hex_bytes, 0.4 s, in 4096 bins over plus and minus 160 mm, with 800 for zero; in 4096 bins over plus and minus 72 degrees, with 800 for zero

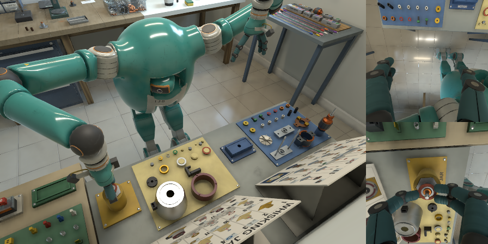R -211 613 300, 0 100 -1, -47 1 88, 26, tips 0 -23 129, 12 20 130, -12 20 130. L 273 435 803, 0 100 0, -89 0 -46, 126, tips 0 75 145, 12 -74 147, -12 -74 147. Base. Camera 709, 1 72 69, 100 -1 0

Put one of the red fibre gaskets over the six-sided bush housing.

8057F480C832802801E97800800800800800800800800800800800800800800800000800800800800800800800800800800800800
